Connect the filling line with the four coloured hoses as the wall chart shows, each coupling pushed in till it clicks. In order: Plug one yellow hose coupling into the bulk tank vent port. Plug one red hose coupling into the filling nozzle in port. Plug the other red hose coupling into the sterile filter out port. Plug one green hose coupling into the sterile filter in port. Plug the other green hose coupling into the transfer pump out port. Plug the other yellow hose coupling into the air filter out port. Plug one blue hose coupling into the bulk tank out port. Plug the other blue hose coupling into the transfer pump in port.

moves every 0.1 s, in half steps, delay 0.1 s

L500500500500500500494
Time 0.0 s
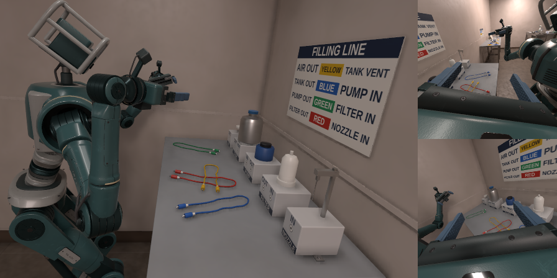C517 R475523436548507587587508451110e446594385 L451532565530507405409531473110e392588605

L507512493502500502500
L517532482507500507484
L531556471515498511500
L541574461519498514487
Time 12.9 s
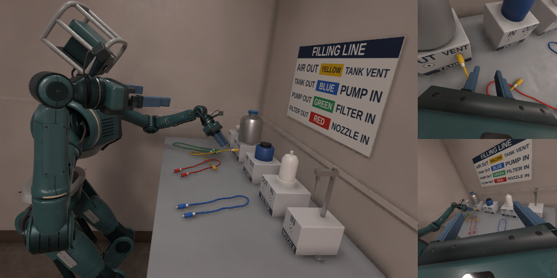C517 R470523409571507570569508428110e426594369 L532601565564568464449502414034e430591601

L462500463502538502500
L462500465502540502500
L461502467500540502500
L460502465500538502500
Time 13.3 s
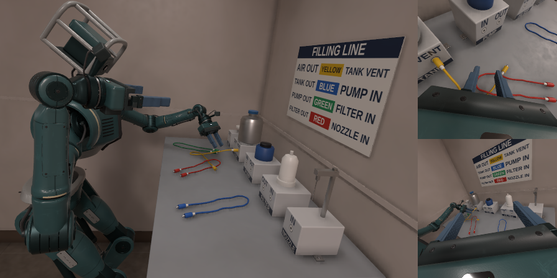C517 R470523409571507570569508428110e426594369 L524601557550570449426503433034e429591602

L460502465502538502500
L460500465502538500500e508504490
L461500467502538502500e510506488
L461502467500538502500
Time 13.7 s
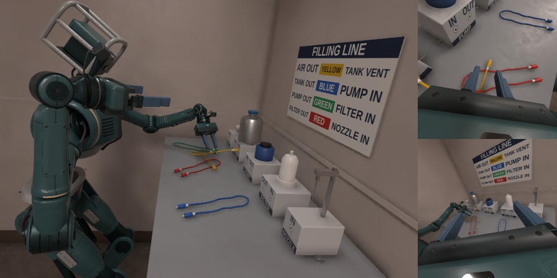C517 R470523409571507570569508428110e426594369 L515601549533571437410504456034e430591601

L461502467500538502500
L459502468502540502500
L459502470502540502500
L459506470502538502500
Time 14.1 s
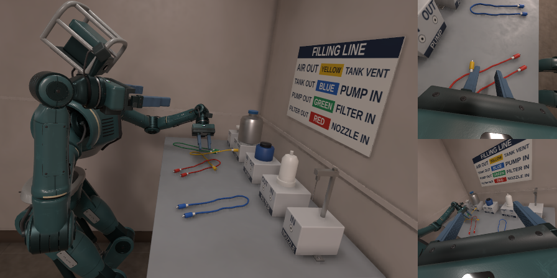C517 R470523409571507570569508428110e426594369 L506602542513572431401503485034e432592599

L461506471502538500500
L461508471502538500500
L459510472502538502500
L459512472500538502500
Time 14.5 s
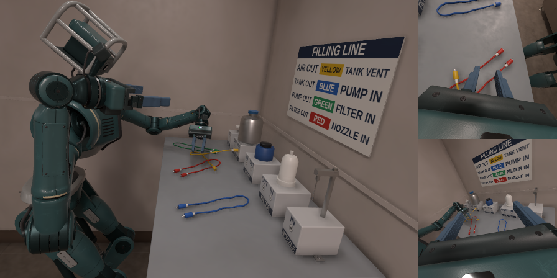C517 R470523409571507570569508428110e426594369 L498603536493573432401503513034e435592596

L462514473500538502500e516492491
L462514473502538502500e517484494
L462516475502538502500e517480494
L462518475502538502500e517478494
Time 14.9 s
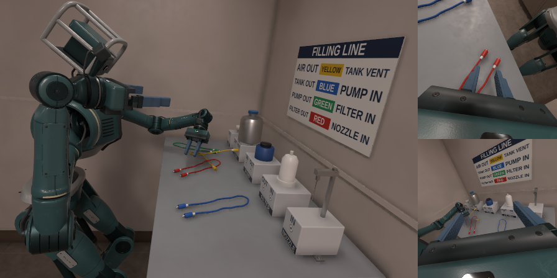C517 R470523409571507570569508428110e426594369 L489606530473573438409501541034e439590594

L465520477502536502500e517478494
L467520480500534500500e517482492
L474514485500526500500e513488493
L484510491500518500500e509490496
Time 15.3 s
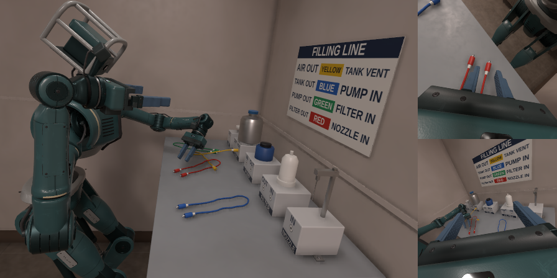C517 R470523409571507570569508428110e426594369 L482610525457574447423501564034e442586593

L493506495
hold
hold
L495514495
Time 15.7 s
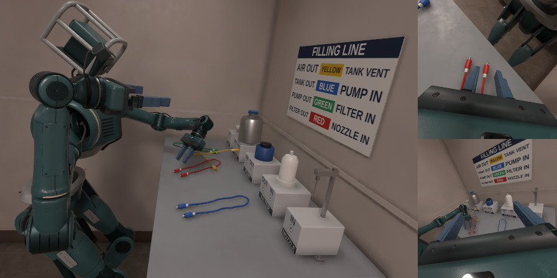C517 R470523409571507570569508428110e426594369 L480611524454574450426500568034e444585592

L489530488500502500500
L487542486
L489544486
L492536489
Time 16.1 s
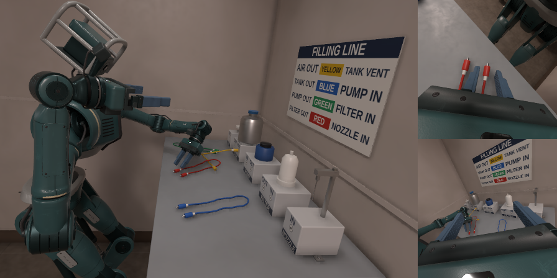C517 R470523409571507570569508428110e426594369 L478618522454574450427500568034e443587591

L494526493
L497514496
hold
L498504498502500500466
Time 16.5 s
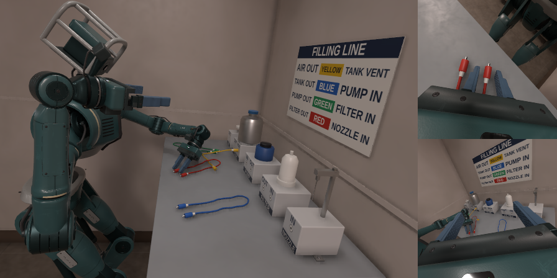C517 R469523409571507570569508428110e426594369 L477622520454574450427501568034e442590591

hold
hold
L502504498498500500500
hold
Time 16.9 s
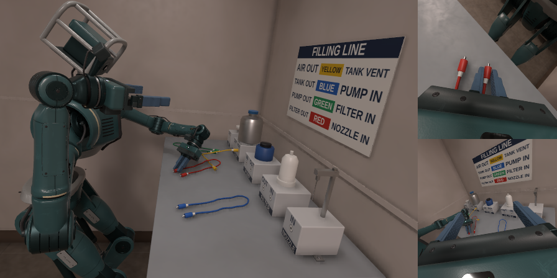C517 R469523409571507570569508428110e426594369 L477622521454574451427500569016e442590591

hold
hold
hold
L504482497500496500500
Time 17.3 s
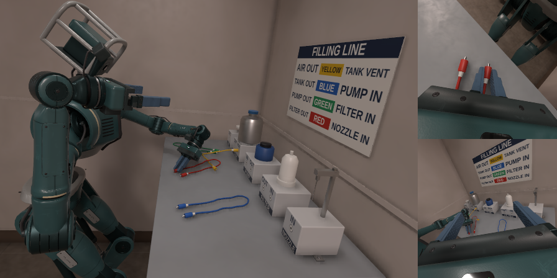C517 R469523409571507570569508428110e426594369 L477622521453573451427500569015e442590591

L505456497500494500500
L506424499500492500500
L506404499500488500500
L507394496500488500500
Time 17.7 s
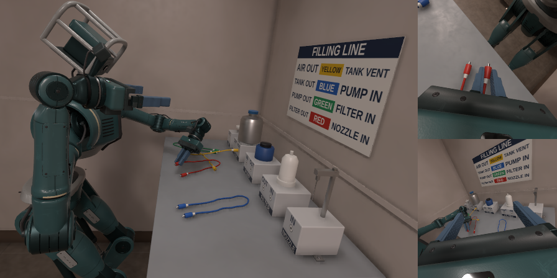C517 R470523409571507570569508428110e426594369 L478611520456574448424500565015e443587592

L508390498500488500500
L507390496500488500500
L507390496500488500500
L507392496500488500500e515430505
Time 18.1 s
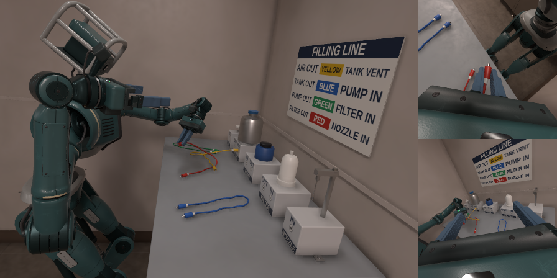C517 R470523409571507570569508428110e426594369 L480587519461574445418500557015e446577593

L508392498500486500500e511426506
L510392498500484500500e512432498
L512396498498484500500
L517410494500476500500
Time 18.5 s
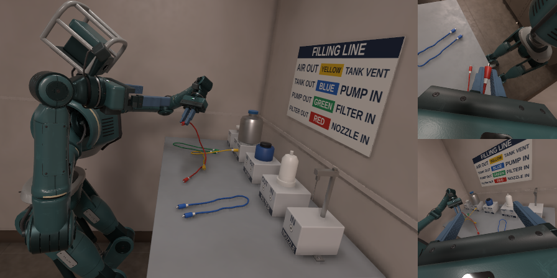C517 R469523409571507570569508428110e426594369 L482563519468574441412500548015e449562593

L523428493500466500500
L525448493500462500500
L527462494500462500500
L527470494500462500500
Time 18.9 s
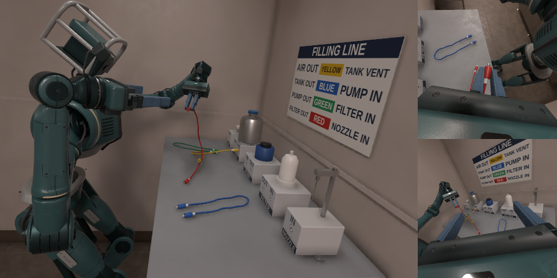C517 R470523409571507570569508428110e426594369 L486550518481574436404500528015e450553592

L528474496500462500500
L528478496500462500500
L528482496500462500500
L528484496500462500500
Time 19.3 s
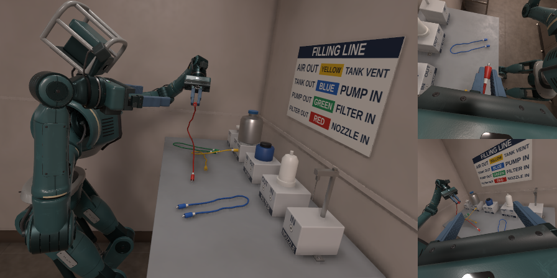C517 R470523409571507570569508428110e426594369 L493543517502574433400499496015e448549594

L528484496500462500500
L526484497500464500500
L526488499500464500500
L527488501500462498500
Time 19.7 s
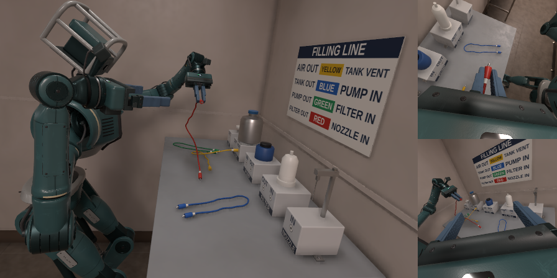C517 R470523409571507570569508428110e426594369 L498541516518574435404499472015e447545595

L526488499500462498500
L526488499500462500500
L526488499500462500500
L527488501500462500500
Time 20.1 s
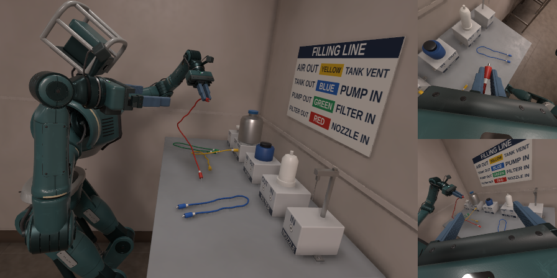C517 R470523409571507570569508428110e426594369 L505538516538574444418499443015e446541595

L527488501500462500500
L527490501500462500500
L524488499502462500500
L525488501502462500500
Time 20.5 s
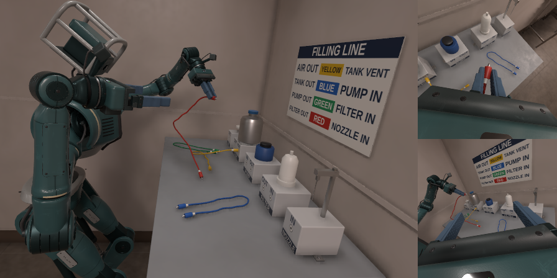C517 R470523409571507570569508428110e426594369 L511535516552574458437499422015e447536592

L523488501500464500500
L523488503500464500500
L523488503500462500500
L523488501500462500500
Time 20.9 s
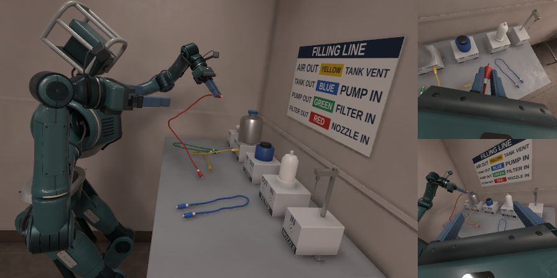C517 R470523409571507570569508428110e426594369 L515533517561574472458500409015e448530587

L523488501500462500500
L523490501500462502500
L521488502500462500500
L519490502502464500500
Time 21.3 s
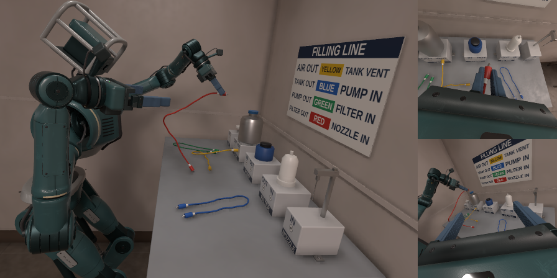C517 R470523409571507570569508428110e426594369 L521530517566575493490499401015e450525580

L517490503502468500500
L515492501500476500500
L508494500500484500500
L504498501500492500500
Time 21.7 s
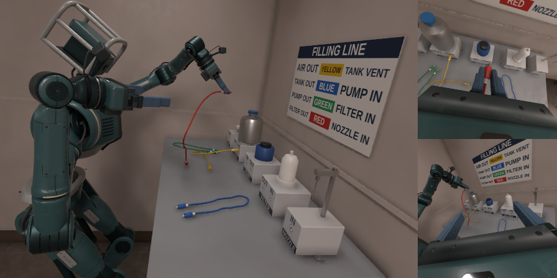C517 R470523409571507570569508428110e426594369 L524528518566575507511500401015e452520571

hold
hold
hold
hold
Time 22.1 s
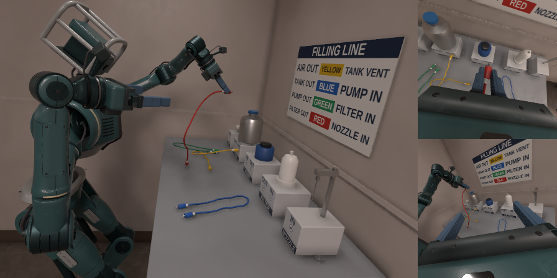C517 R470523409571507570569508428110e426594369 L525528518566574509513500401015e452520570

B500499500
B500496500
B500492500
B500488500
